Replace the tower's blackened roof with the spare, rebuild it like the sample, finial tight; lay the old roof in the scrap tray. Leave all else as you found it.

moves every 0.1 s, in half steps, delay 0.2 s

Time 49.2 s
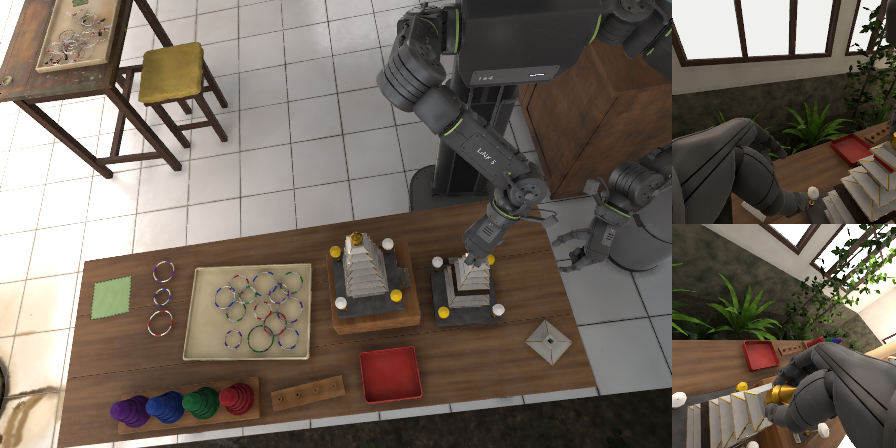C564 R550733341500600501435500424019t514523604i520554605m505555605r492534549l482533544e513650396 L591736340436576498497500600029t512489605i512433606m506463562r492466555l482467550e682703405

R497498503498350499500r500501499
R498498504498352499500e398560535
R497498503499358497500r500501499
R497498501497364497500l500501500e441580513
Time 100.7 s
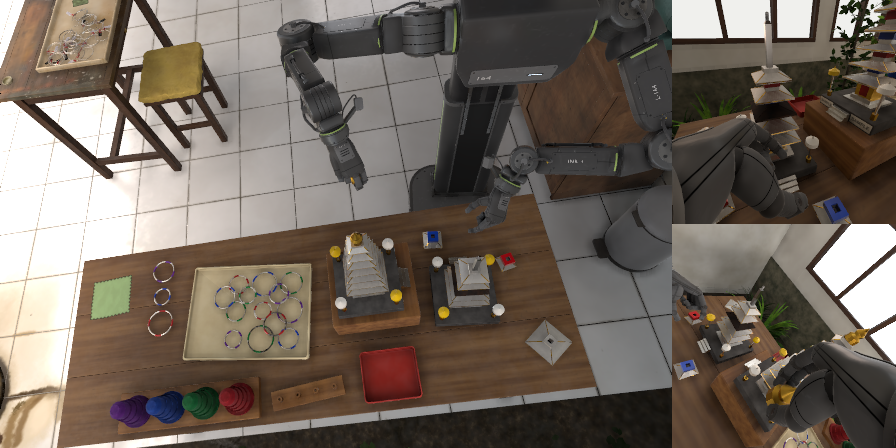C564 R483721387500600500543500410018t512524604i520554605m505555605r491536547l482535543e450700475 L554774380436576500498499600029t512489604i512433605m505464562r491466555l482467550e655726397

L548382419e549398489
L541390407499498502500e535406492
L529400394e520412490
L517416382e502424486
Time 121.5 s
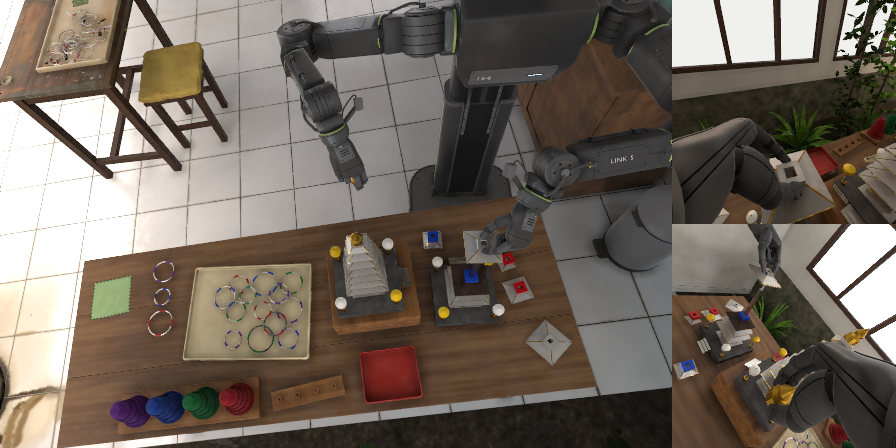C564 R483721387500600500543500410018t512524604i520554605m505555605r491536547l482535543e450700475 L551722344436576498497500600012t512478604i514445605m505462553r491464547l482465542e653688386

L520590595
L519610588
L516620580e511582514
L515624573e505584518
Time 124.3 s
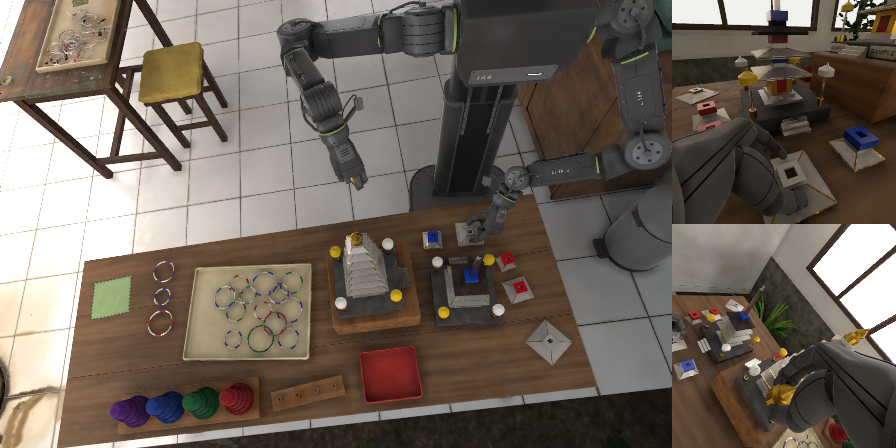C564 R483721387500600500543500410018t512524604i520554605m505555605r491536547l482535543e450699475 L560809387436577499498500600027t513488605i512433606m505464559r491465552l482466546e654741409

L532458502m500500502l501501502e536474493
L549430494e558452485
L558408480r500500501l500500501e568434481
L555392466e566422475
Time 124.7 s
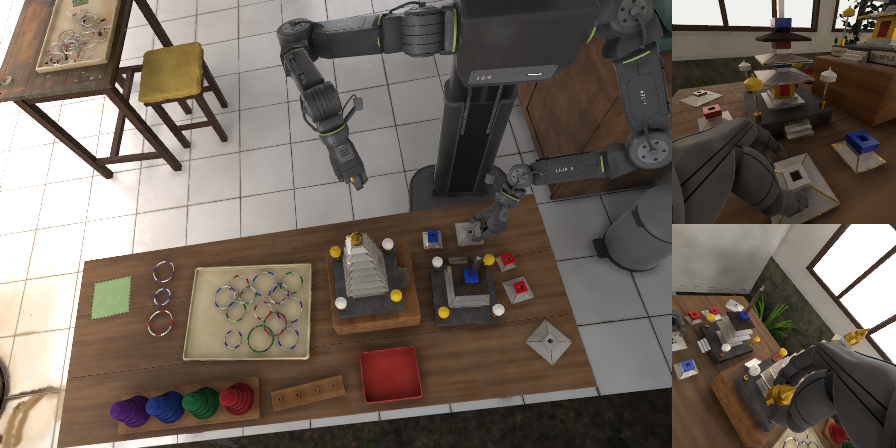C564 R483721387500600500543500410018t512524604i520554605m505555605r491536547l482535543e450699475 L562805387436577499498500600028t513489605i512433606m505464562r491466554l482468549e656740409

L547384451499500502500r500501501e558416474
L535384439e545412470
L524386429e533410467
Ri499494498m500494498 L514390423e520410465
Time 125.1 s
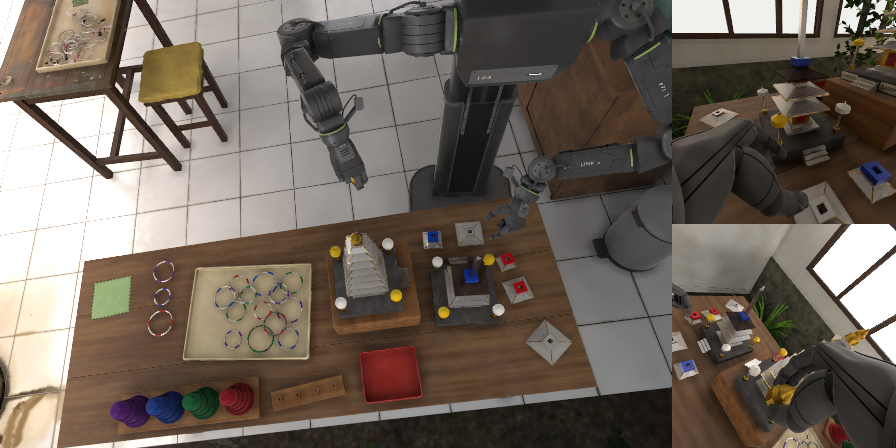C564 R483721387500600500543500410018t512524604i520554605m505555605r491536547l482535543e450699475 L571789381436577498498500600028t513489605i512433606m505464562r491466555l482468550e666729405

L507392417e510412465
L497396411e497414463
L491402405e484416462
L478412400e468422459
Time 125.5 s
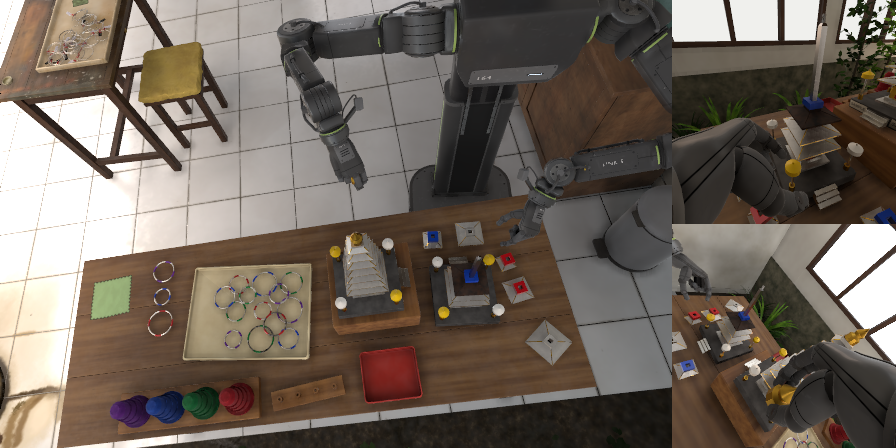C564 R483721387500600500543500410018t512524604i520554605m505555605r491536547l482535543e450699475 L572773370436577498498500600028t513489605i512433606m505464562r491466556l482468550e671714400

L469424395500498500500
L454448399
L444472411
L446496436
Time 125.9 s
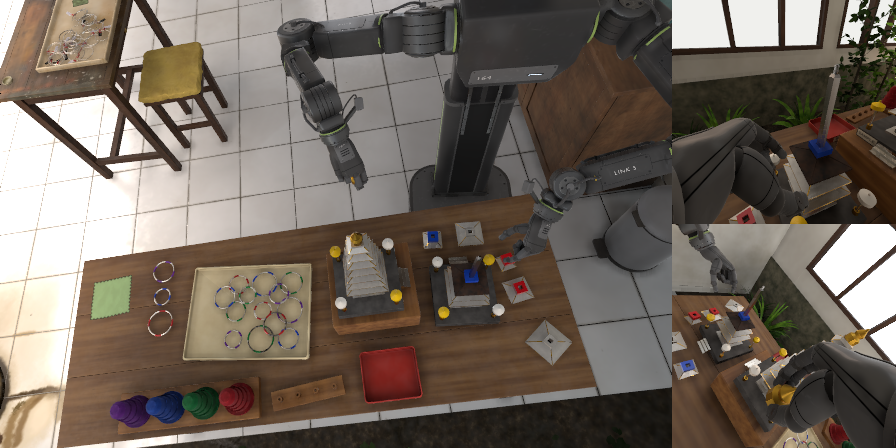C564 R483721387500600500543500410018t512524604i520554605m506555605r491536547l482535543e450699475 L568758352436577499498500600028t513489605i512433606m505464562r491466556l482468550e667702393

L456512462
L474516484e466510489
hold
hold
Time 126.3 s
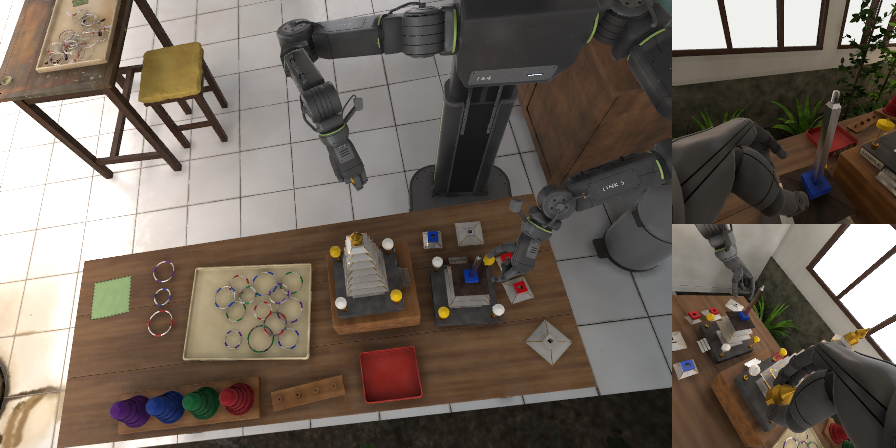C564 R483721387500600500543500410018t512524604i520554605m506555605r491536547l482535543e450699475 L560756342436577499498500600028t513489605i512433606m505464562r491466556l482468550e656699388

hold
hold
hold
L482522501t500497500i501503500
L464544501t500492499i501508499m500500499r500500499l500499499
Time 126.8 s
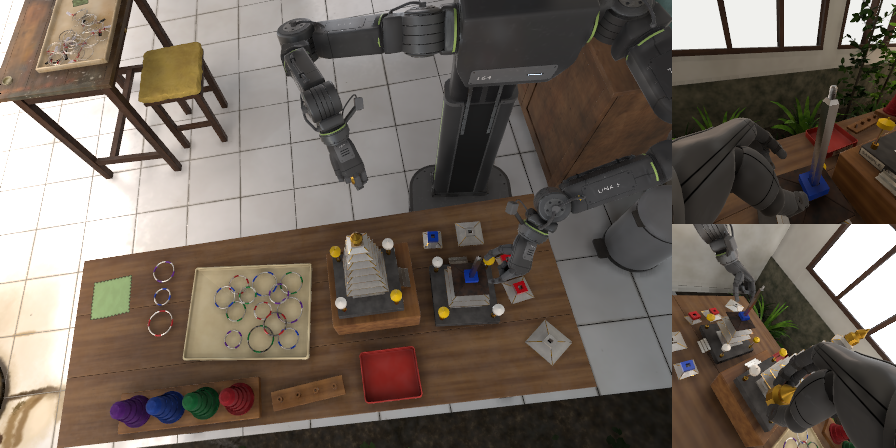C564 R483721387500600500543500410018t512524604i520554605m506555605r491536547l482535543e450699475 L559758341436577498497500600028t513489605i512433606m505464562r491466556l482468550e654700388

L453558501t500497500i500503500m499500500r500499500l500499500
L453556501t500493499i500507499m500500499r500500499l500499499
L469538501t500498500i500503500m500500501r500500501l500500501e460528497
L483522503t500497500i500504500
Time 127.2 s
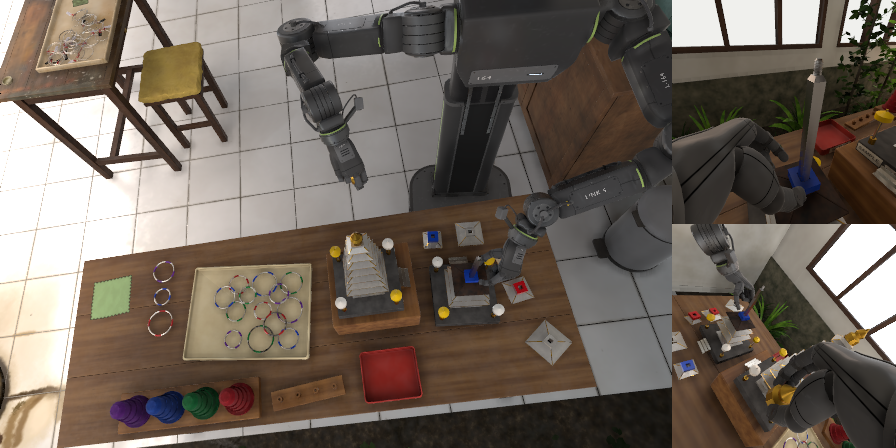C564 R483721387500600500543500410018t512524604i520554605m506555605r491536547l482535543e450699475 L553765341436577498497500600021t513484604i513438605m505464562r491466555l482467549e650705387

Lt500497501i500503501
Li500501500
Lt500499500i500502500
Lt500494498i501507498m500500498r500500498l501500499
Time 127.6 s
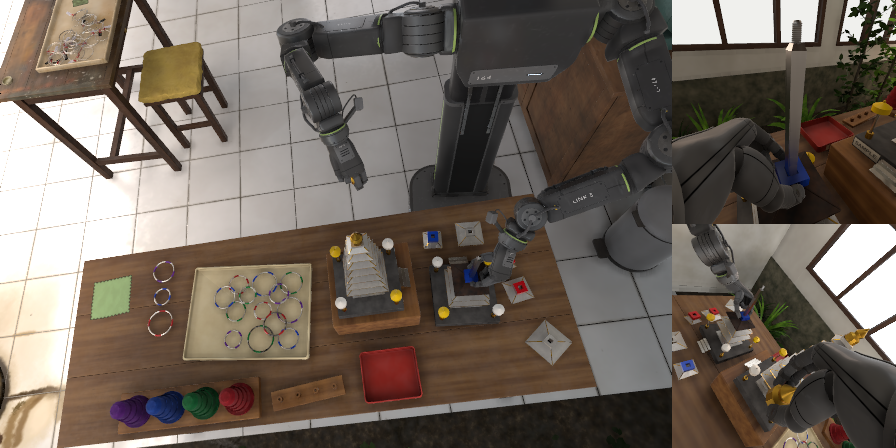C564 R483721387500600500543500410018t512524604i520554605m506555605r491536547l482535543e450699475 L550768341436577498497500600016t513481605i513441606m505464563r491466556l482467550e645708387

Lt500489497i501513497m500500497l501500498
L501498503t500488497i501513496r500500497
L501488503t501487497i502514496m500500497l501500498
L501474503m500500497r500500498l500500498
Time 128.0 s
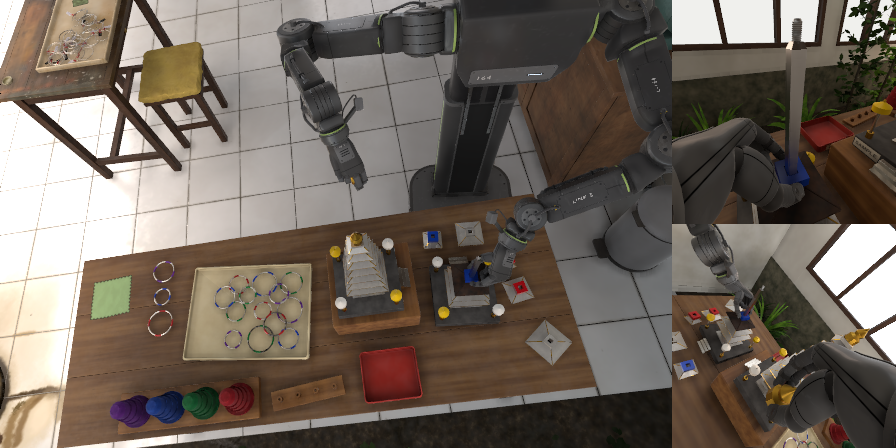C564 R483721387500600500543500410018t512524604i520554605m506555605r491536547l482535543e450699475 L550769341436577498497500600015t513480604i513442605m505464560r491466554l482467549e645708387

L501448503r500500498
L503422503i501513497m500500497r500500498l500500498
L501400503e509432489
L501388503m500500497r500500498l500499498e513418491
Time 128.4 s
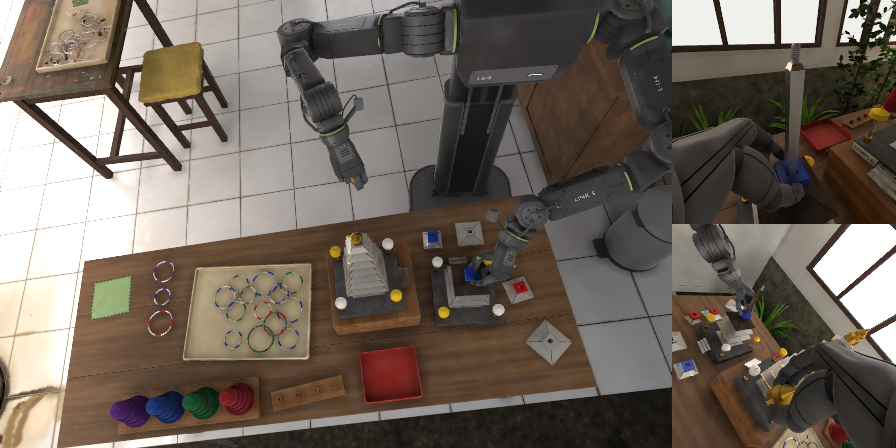C564 R483721387500600500543500410018t512524604i520554605m506555605r491536547l482535543e450699475 L550764341436577498497500600014t513480604i513442605m505464557r492466552l482467546e645706386

L501382503e508414493
Re499502497 L503380503m500499498r500500498l500499498e510412498
L503382503e511418501
Re499506497 L503390503e505424503
